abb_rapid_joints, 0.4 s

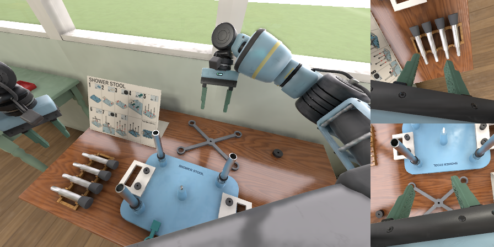R joints 103 32 -69 71 106 -115 72, 515 -205 323, -45 22 -87, 45 89 -1, 66. L joints 100 50 -67 97 -96 104 -106, 517 299 302, -1 -1 -100, -48 88 0, 45. Torso joints 442. Base. Camera 170 -18 653, 66 -16 -74, -24 -97 0
T_ROB_R: MoveAbsJ [103.4,31.9,-68.6,70.7,106.1,-115.0,72.4], vmax, fine, tool0;
T_ROB_R: g_MoveTo 65.8;
T_ROB_L: MoveAbsJ [100.3,49.7,-67.2,96.7,-95.7,104.4,-106.5], vmax, fine, tool0;
T_ROB_L: g_MoveTo 45.0;
Set_torso [441.6];
Set_base [0.0,0.0,0.0];

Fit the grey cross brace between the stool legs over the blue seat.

T_ROB_R: MoveAbsJ [103.8,32.3,-70.2,71.0,105.7,-113.6,68.8], vmax, fine, tool0;
T_ROB_L: MoveAbsJ [100.4,49.7,-67.2,96.7,-95.7,104.4,-106.4], vmax, fine, tool0;
Set_base [0.2,-0.3,0.0];
